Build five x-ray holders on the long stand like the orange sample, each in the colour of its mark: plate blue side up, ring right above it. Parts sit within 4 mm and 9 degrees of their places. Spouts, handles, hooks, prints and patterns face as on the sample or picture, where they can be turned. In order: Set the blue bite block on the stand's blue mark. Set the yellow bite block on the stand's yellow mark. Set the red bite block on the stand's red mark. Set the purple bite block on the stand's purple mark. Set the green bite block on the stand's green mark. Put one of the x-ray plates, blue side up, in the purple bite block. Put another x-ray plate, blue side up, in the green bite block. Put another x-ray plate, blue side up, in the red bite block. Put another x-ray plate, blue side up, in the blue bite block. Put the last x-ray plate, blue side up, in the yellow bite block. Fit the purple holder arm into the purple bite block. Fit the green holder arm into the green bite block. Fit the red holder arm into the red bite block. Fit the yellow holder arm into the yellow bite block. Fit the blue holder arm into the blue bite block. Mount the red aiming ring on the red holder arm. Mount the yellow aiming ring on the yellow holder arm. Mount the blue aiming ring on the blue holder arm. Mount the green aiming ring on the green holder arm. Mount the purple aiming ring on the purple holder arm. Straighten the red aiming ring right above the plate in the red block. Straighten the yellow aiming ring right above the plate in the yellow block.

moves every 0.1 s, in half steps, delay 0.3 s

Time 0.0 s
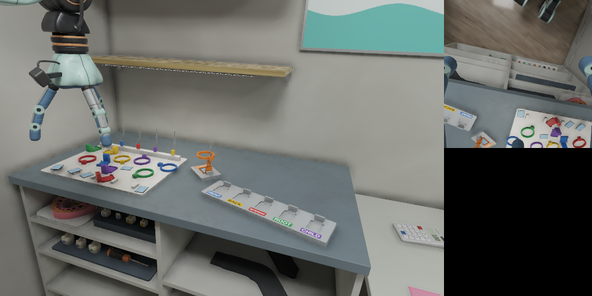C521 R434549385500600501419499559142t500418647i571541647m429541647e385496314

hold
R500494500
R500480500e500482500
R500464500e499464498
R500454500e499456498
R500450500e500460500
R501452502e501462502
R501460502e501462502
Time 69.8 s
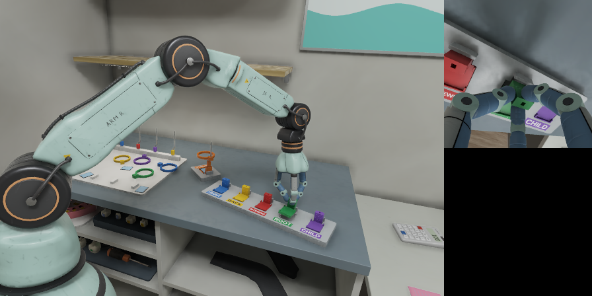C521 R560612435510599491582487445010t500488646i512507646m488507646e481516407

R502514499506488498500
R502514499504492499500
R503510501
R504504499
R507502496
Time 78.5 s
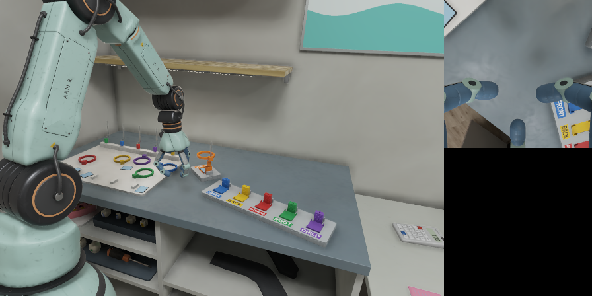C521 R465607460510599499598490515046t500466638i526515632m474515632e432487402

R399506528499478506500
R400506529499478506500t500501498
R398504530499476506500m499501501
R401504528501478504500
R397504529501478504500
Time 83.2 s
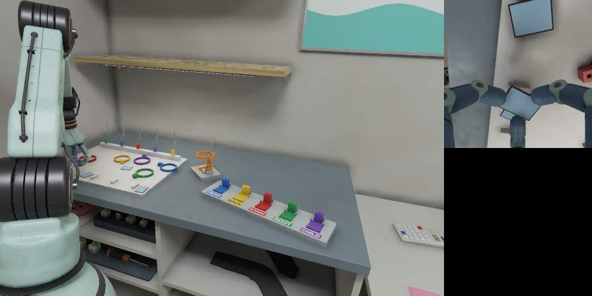C521 R371614484500600500563500578030t500477632i521512632m479512632e405498421

R600500463497498499500
R602502462
R602502462i497499498
R599500465499498498500
R599500465497498499500
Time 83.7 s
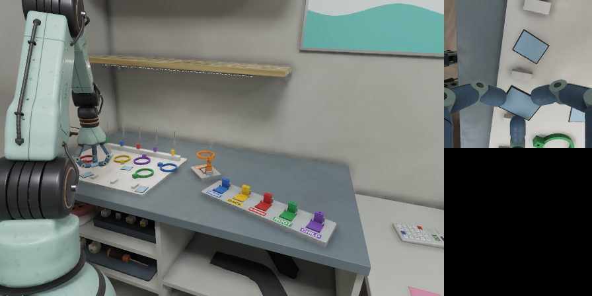C521 R395611476499600499562501578030t500477632i521512632m479512632e415492414

R600502466
R601502465
R599500465499498498500
R599500465
R599502465497498499500
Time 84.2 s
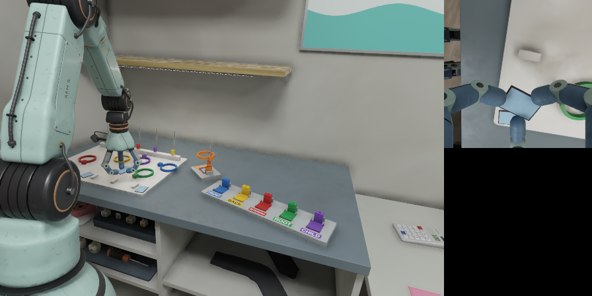C521 R426612465498600499562502579030t500477632i521512631m479512632e425487405

R601502465
R601500465
R600500466
R601502465499498498500
R601502465497498499500
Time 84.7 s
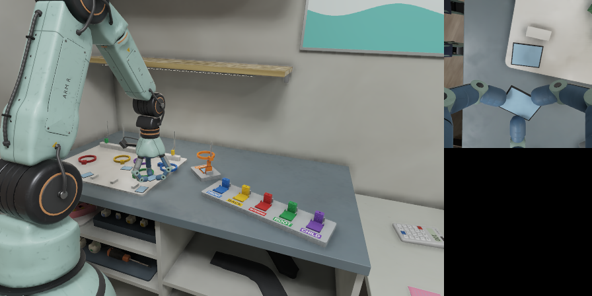C521 R451612456498600498560503580030t500477632i521512631m479512632e431487402

R600502466
R601502465
R600502466499498498500
R601502465
R603502464i497499499
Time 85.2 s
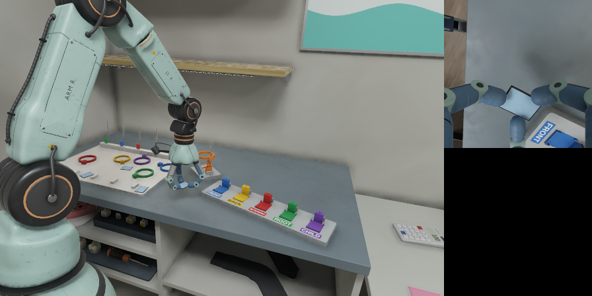C521 R482613445498600497560504580030t500477632i521512631m479512632e442489402

R601502465497498499500i497499499
R600502466
R601502465
R601500465500500500500
R601502465500498500500
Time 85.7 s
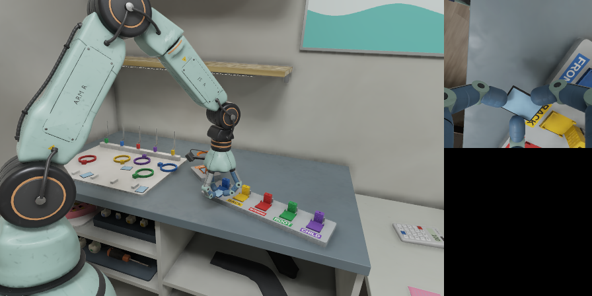C521 R509613435497600496558505581029t500479631i521511631m480511631e457495403

R601502465499498498500
R601502465
R601502465499500498500
R600502463497498499500
R599502465
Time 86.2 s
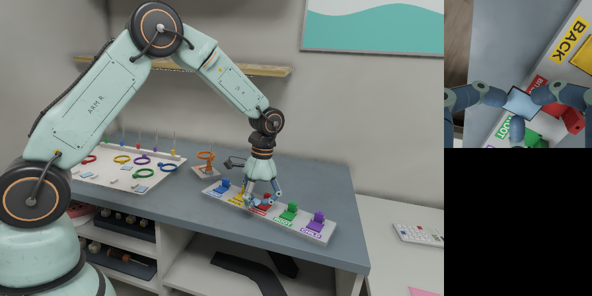C521 R535613427497600496557505582029t500479631i521511631m480511631e470503402

R594504468
R582512475
R567520482
R546528494
R524530501
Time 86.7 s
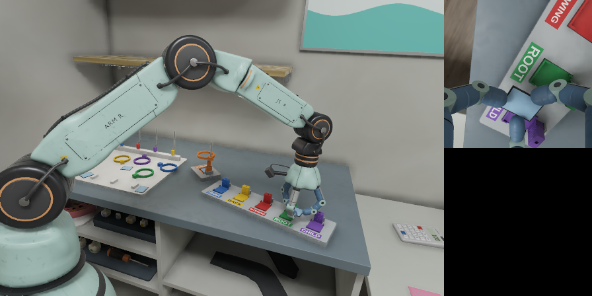C521 R562614417496600494557507582029t500479631i521511631m480511631e488518398

R509520503
hold
hold
R500500500
hold
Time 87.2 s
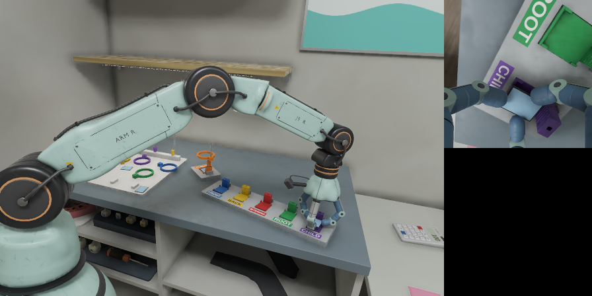C521 R573620415497600494557507582029t500479631i521511631m480511631e496529397

R502504503499498503500
R504508507499496503500
R503510505
R501508502
hold
R500504500
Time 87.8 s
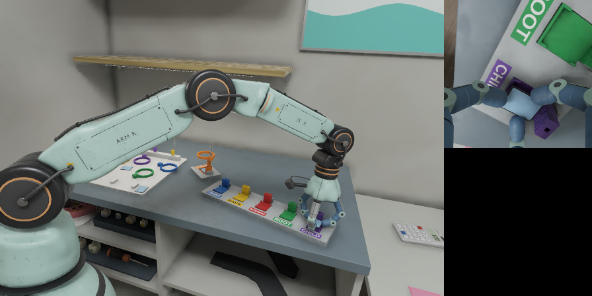C521 R574621416496600494555507583029t500479631i521511631m480511631e497532397

hold
hold
hold
hold
hold
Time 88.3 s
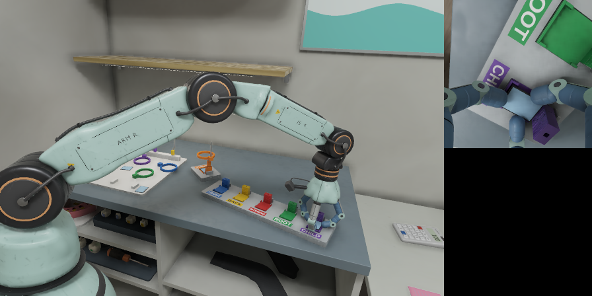C521 R574622416496600494555507583029t500479631i521511631m480511631e497532398

hold
Rt500498501i499501500m501501500
Rt500495502i501502501m498502501
Rt500494502i502503501m496503501
Ri503503501m496503501
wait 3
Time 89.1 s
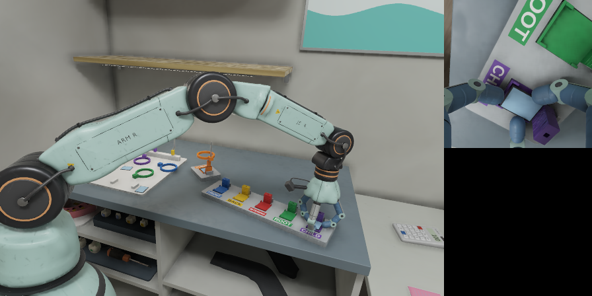C521 R574622416496600494555507583037t500473633i523513632m477513632e497532398

hold
hold
R500498500
R500492500
R500490500
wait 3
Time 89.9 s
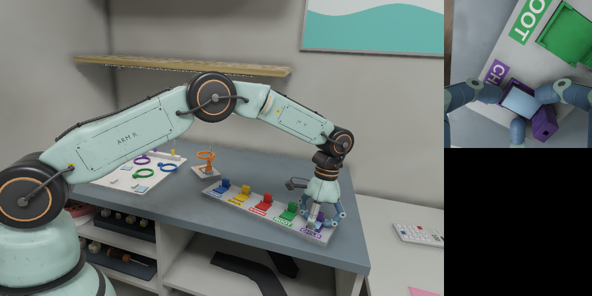C521 R574621416496600494555507583039t500473633i524514632m476514632e497532397

R503498505503500498500t500511500i492495500m508496500
R507494510505500497500t500513500i490494500m510494500
R504496507503500498500t500512500i490494500m510494500
Rt500500499i498499500m502499500
Rt500501497i494497496m506497496
Rt500501500i496497500m504498500
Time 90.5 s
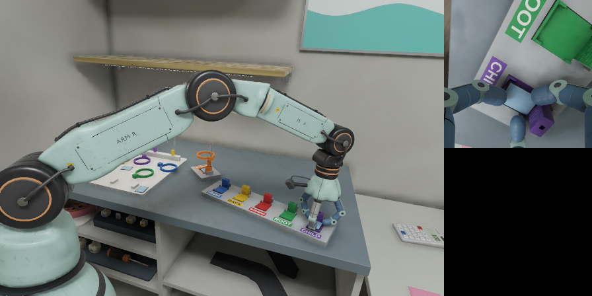C521 R575620417497600496555504583021t500483633i517510633m483510633e497531397

Ri496498501
R500502500t500503502i498499502m502499502
Rt500503498i495497497m505497497
R500504500t500509493i487493490m512493490
R500508500t500501500i501500500m500500501
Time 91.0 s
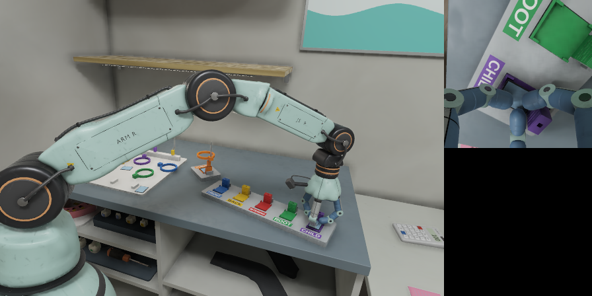C521 R575620418498600497555504583011t500486632i511507633m489507632e497531397

R500514500i504502503
R500516500m496503504
R500516500
R500516500t500498501i502502502m497502502
Rt500498502i502502503m497503503
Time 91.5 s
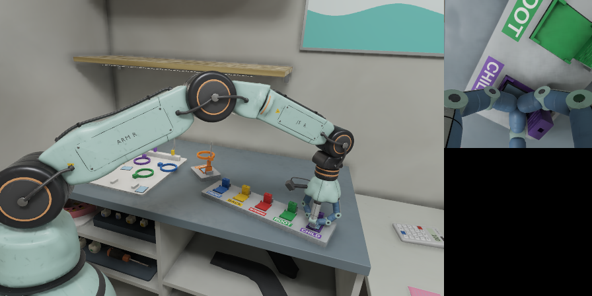C521 R575622418498600497555504583003t500489631i508504631m492504631e497532397

Ri503503503m496503503
Ri503503504m496504504
R500508500t500491503i509507504m490507504
R499484498t500476502i522514503m477515503
R493456497t500473501i525516502m474516502
R477436498500498500500t500487500i515509500m483510500
R454436503500496500500t500500499i503501499m498501499
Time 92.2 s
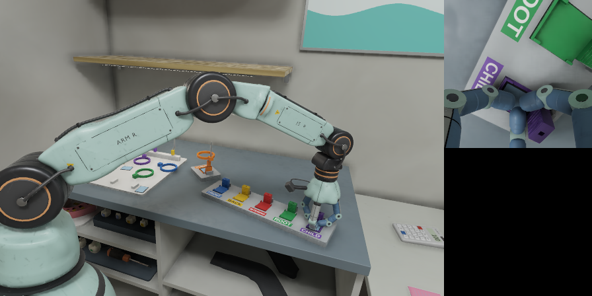C521 R575622417498600497555504583012t500485633i512507632m488507632e497532397

R430458517500494500500i496497499m504497499
R410484530500492500500m505496499
R399498535501490502500
R398500533501490502500t500501500m502499500
R399500535501492502500
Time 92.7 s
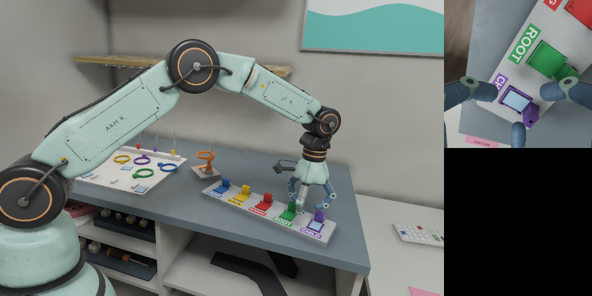C521 R563609420499600497552503585049t500468633i528517633m471517633e488518398

R400500534501492502500
R400500534499492503500
R400500534498492501500
R400500534500492500500
R399500535501492502500
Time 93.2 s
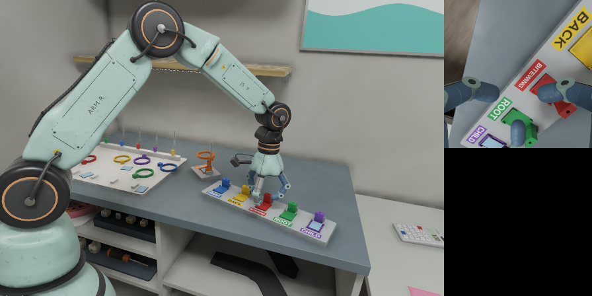C521 R531609430499600497544503590045t500470633i527516633m474515633e466500402

R400500534501492502500
R400500534501492502500
R400500534501492502500
R400502534501492502500
R400502534501492502500
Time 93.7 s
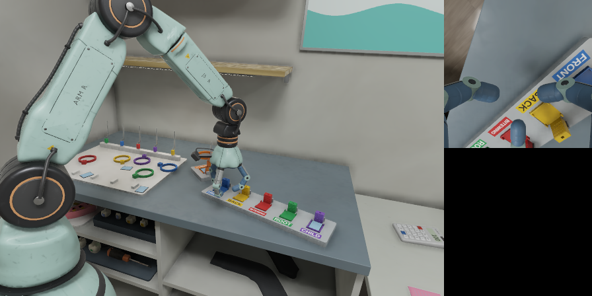C521 R506609438499600497538503593045t500470633i527516633m474515633e453493402

R400500534501492502500
R401500535501492502500
R400500537501492502500
R402500533501492502500
R400500534501492502500
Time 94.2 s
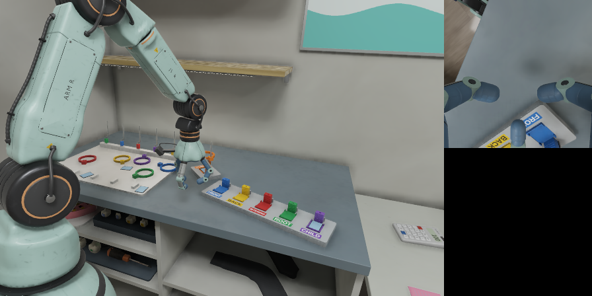C521 R475610449500600498530502595045t500470633i527516633m474515633e437487400

R399500535501492502500
R399502535501492502500
R401502535501492502500
R401500535501492502500
R400500537501492502500
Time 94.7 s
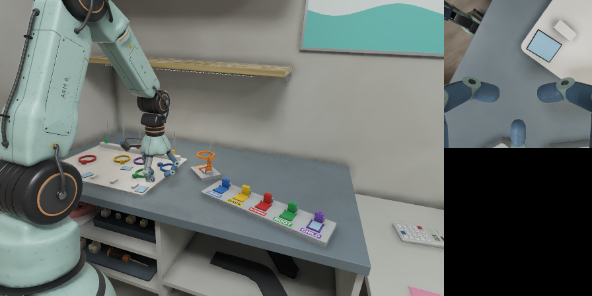C521 R447610458500600498522502597045t500470633i527516633m474515633e429486400

R400502537501492502500
R400502537501492502500
R401500535501492502500
R400502537501492502500
R400502537501492502500
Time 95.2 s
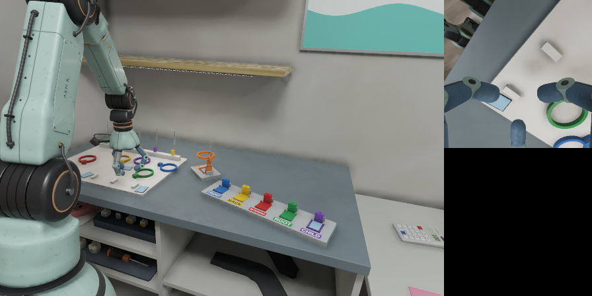C521 R419610467500600499515501599045t500470633i527516633m474515633e423487406

R401502535501492502500
R400502534501492502500
R399502535501490502500
R401500535501490502500
R399500535501492502500
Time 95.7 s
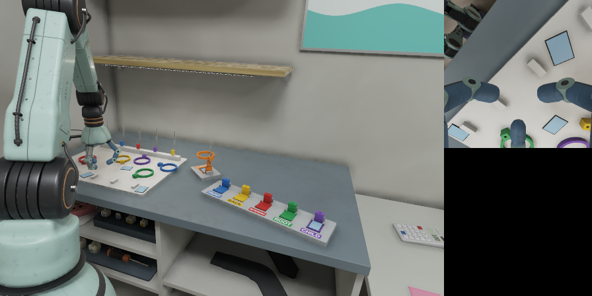C521 R391610477500600499507501600045t500470633i527516633m474515633e413492415

R399502535501492502500
R401502535503492501500
R406504532503494501500
R418510527501494502500
R433518522
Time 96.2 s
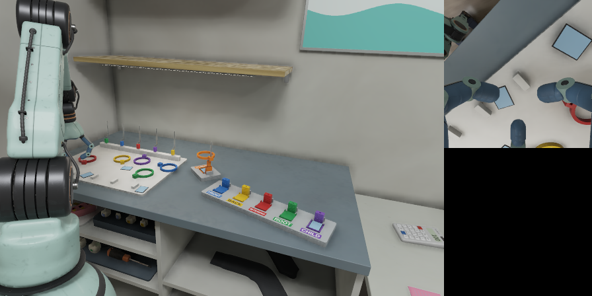C521 R366610485500600499499501600045t500470633i527516633m474515633e403499422

R458528516500498500500
R479532509
R494520502
hold
R500500500501500502500
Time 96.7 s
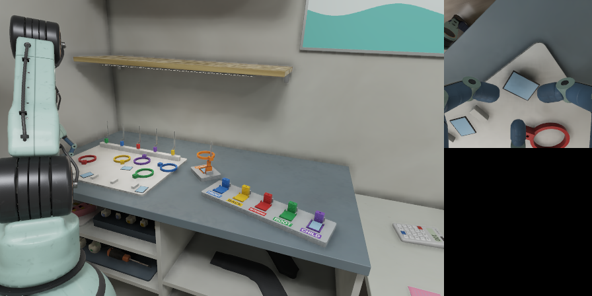C521 R348616491501600499496501600045t500470633i527516633m474515633e390510430

hold
R500502500
R500512500
R500522500
R500522500
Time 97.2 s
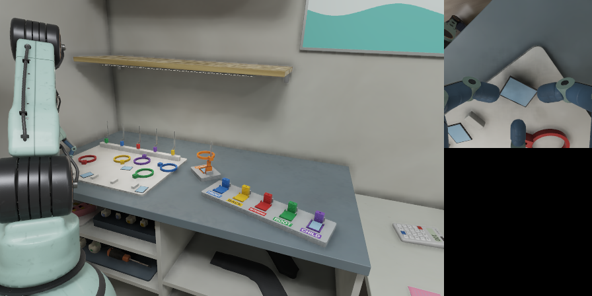C521 R348617491500600500496500600045t500470633i527516633m474515633e390510430

R502516499
R502510499
R500508500
hold
hold
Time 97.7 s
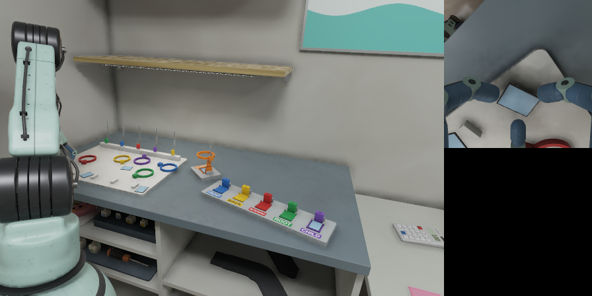C521 R348622491500600500496500600045t500470633i527516633m474515633e389512432

hold
Rt500509500i490494500m510494500
hold
Rt500506500i494496500m504497500
Rt500499499i499499499m501500499
Rt500500498i497498497m504498497
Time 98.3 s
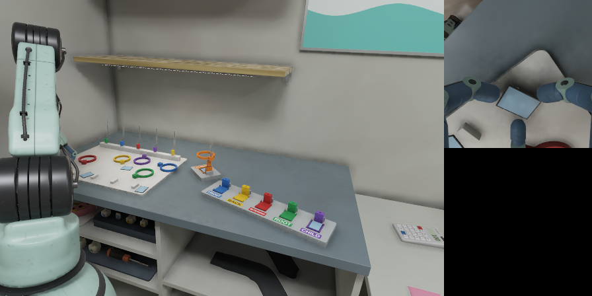C521 R348622491500600500496500600041t500472633i525515633m475515633e389512432

Rt500502498i496498497m505498497
Rt500502499
hold
hold
R500478500
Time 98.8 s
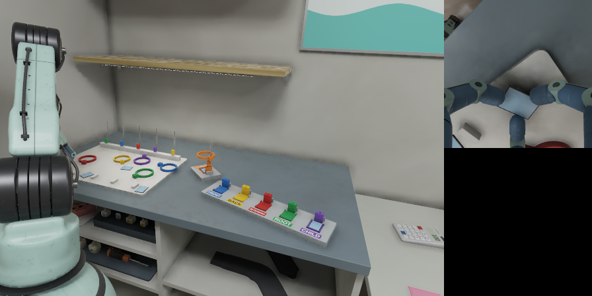C521 R348622491500600500496500600031t500476632i521511632m479511633e389512432

R503456498
R528448491500504500500
R557454482500506500500
R582470475498508501500
R596492468497508499500
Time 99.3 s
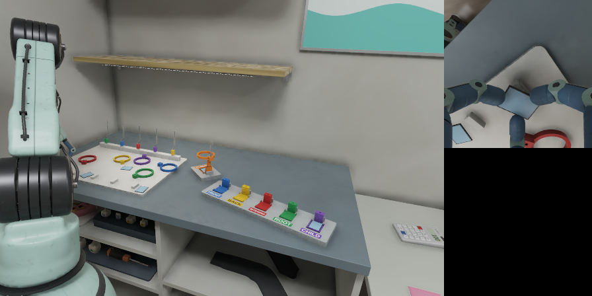C521 R350615490500600500497500600031t500476632i521511632m479511633e392508429

R602500467499510498500
R602500467499510498500
R602500467497510499500
R601500468498508501500
R601500468500508500500
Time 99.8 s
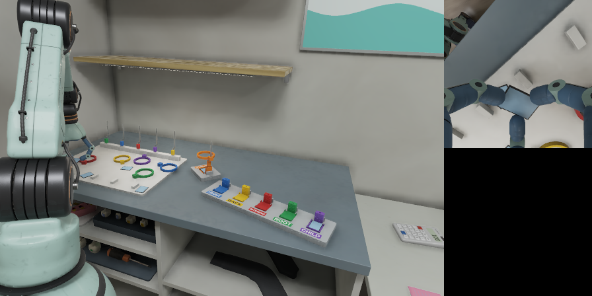C521 R376611482500600500505500600031t500476632i521511632m479511633e406497420

R599500469499510498500
R602502467497510499500
R601502468497510499500
R601500468499510498500
R602500467499510498500
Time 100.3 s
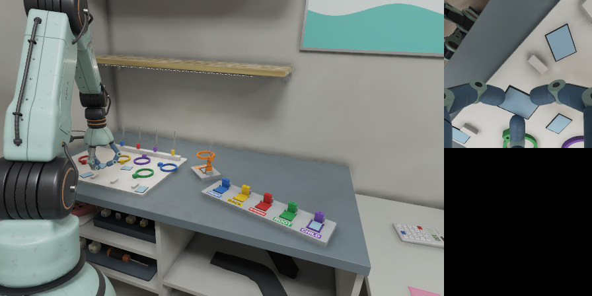C521 R404612473499600499514501599031t500476632i521511632m479511633e418490412

R602500467499510498500
R602500467498510497500
R602500470498510497500
R601502468497510499500
R599502469497508499500
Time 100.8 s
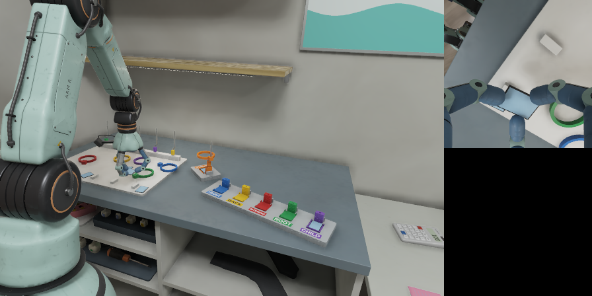C521 R432612465499600498523502597031t500476632i521511632m479511633e426487405

R602502470499508498500
R602500470499510498500
R602500467499510498500
R602502467499510498500
R604502468499510498500
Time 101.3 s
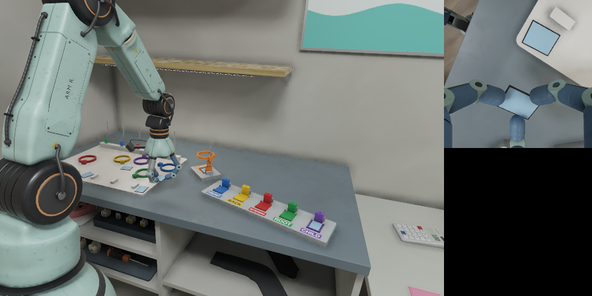C521 R458612457498600497531503595031t500476632i521511632m479511633e432488403

R600502471496510498500
R602502470496510498500
R600502471499508498500
R602500470499508498500
R601500468499510498500
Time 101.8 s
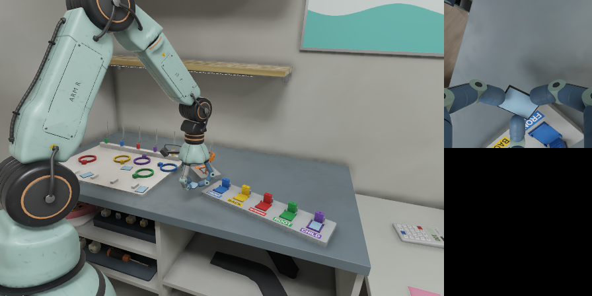C521 R489612447498600496541505591031t500476632i521511632m479511633e445491405

R601502468499510498500
R602502467499510498500
R602502470499510498500
R602502470498510497500
R601502468498510497500
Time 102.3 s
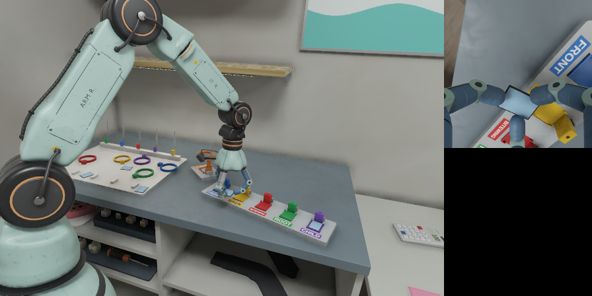C521 R518613438497600496549505587031t500476632i521511632m479511633e460498405

R599502469499508498500
R597504470499508498500
R585512476499508498500
R568520484499506498500
R544526495
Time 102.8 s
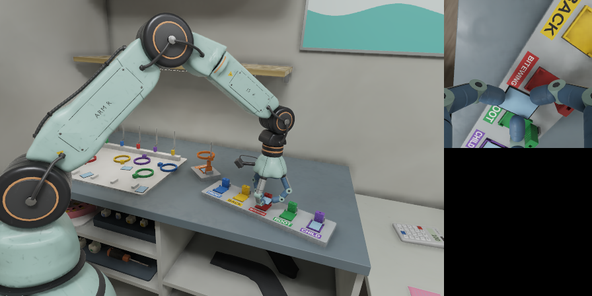C521 R545613429498600495556506583031t500476632i521511632m479511633e477509403

R523530502
R509520503
hold
hold
hold
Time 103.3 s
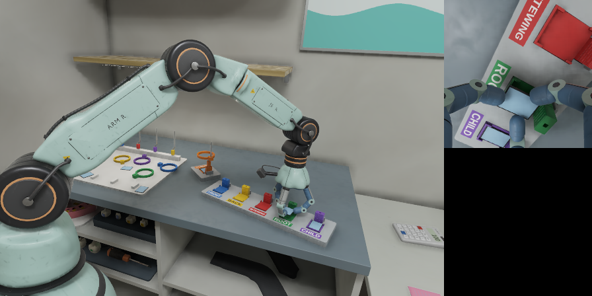C521 R556619428498600494558506581031t500476632i521511632m479511633e485518403

R502506503
R505512504
R504512502
R501508502
hold
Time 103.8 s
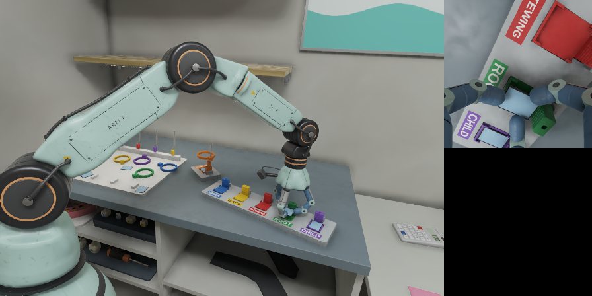C521 R557621428498600494558506581031t500476632i521511632m479511633e486519404

R500502500
R500502500
hold
Ri496499499
hold
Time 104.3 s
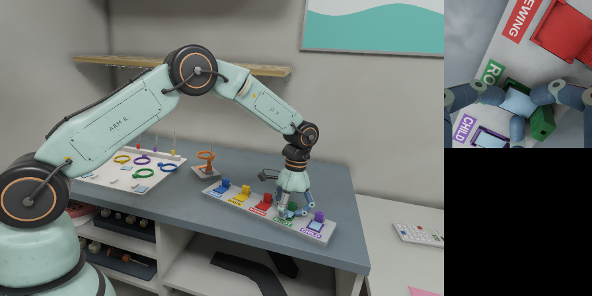C521 R557622428498600494558506581031t500476632i521511632m479511632e486520404

Ri497499499m504499498
Rt500501500i499500500m501500500
Rt500499500i501501500m499501500
Rt500496500i503502500m497502500
hold
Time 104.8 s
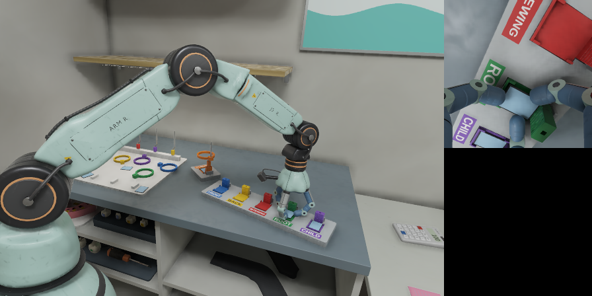C521 R557622428498600494558506581030t500476632i521511632m480511632e486520404

hold
hold
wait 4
R500494500
R500490500
hold
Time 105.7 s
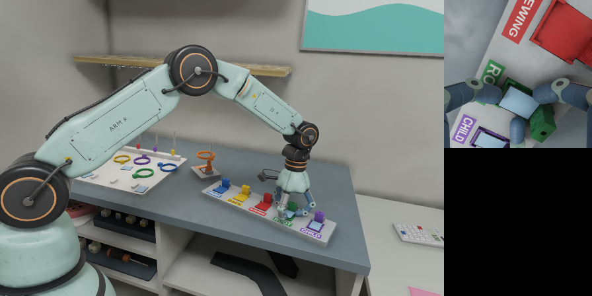C521 R557622428498600494558506581037t500472632i523513632m477513632e486520404

Ri500501500m499501500
hold
hold
R501498502503500501500t500512500i490494500m510495500
R503496505506500501500
Rt500511500i490494500m510494500
